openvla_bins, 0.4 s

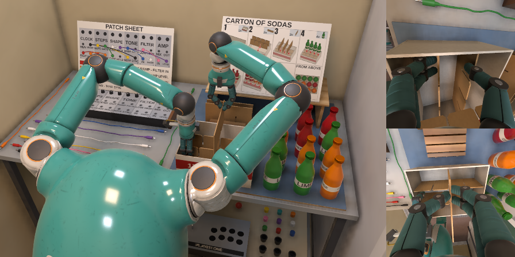R 104 -83 1244, 8 77 63, 97 8 -23, 0, tips 0 -8 145, 12 7 146, -12 7 146. L -9 55 1283, 8 56 83, 21 -82 53, 50, tips 0 34 146, 12 -33 147, -12 -33 147. Base. Camera 955, -2 -78 -63

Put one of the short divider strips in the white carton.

128 135 131 128 128 128 0 128 128 128 128 128 128 128 128 128 128 128 128 128 128 128 101 128 128 128 128 128 128 128 128 128 128 128 128
